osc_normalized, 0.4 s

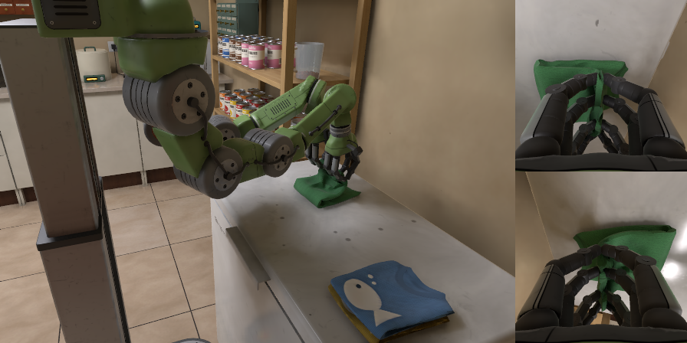R 626 63 82, 22 8 -97, -97 -7 -22, 0, tips 18 -6 143, 18 7 144, -18 9 144, -18 -8 144. L 619 161 81, 23 -5 -97, 97 10 22, 0, tips 18 8 144, 18 -8 144, -18 -9 144, -18 9 144. Base. Camera 3 -798 560, 33 85 -42, 93 -36 1

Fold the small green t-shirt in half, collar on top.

[0.060, 0.004, -0.141, 0.004, -0.032, -0.001, 1.00, 0.000, 0.000, 0.000, 0.000, 0.000, 0.000, 0.000, 0.000, 0.000, 0.000, 0.000, 0.000, 0.060, 0.002, -0.137, 0.005, -0.023, 0.013, 1.00, 0.000, 0.000, 0.000, 0.000, 0.000, 0.000, 0.000, 0.000, 0.000, 0.000, 0.000, 0.000, 0.000, 0.000, 0.000]
